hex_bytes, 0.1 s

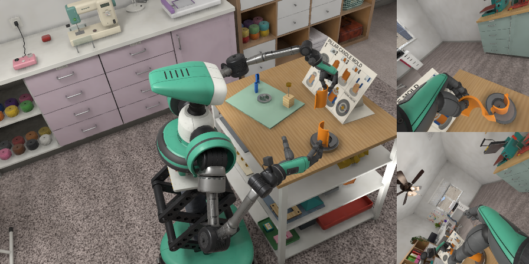R 228 914 900, 31 -8 95, 95 4 -30, 96, tips 15 -12 123, 21 106 124, 4 106 125, -13 107 122, -28 104 102. L 461 1098 1412, -3 98 -20, -99 1 17, 0, tips 15 -39 124, 24 -52 125, 6 -52 124, -10 -42 56, -22 -42 51. Base. Camera 1369, -9 67 74, 99 14 0

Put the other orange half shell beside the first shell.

80080080080080080000080080080080080080080080080080080080080080080088D7628AB83780A69FFFF800800800800800800800800800800800800800800800800800800
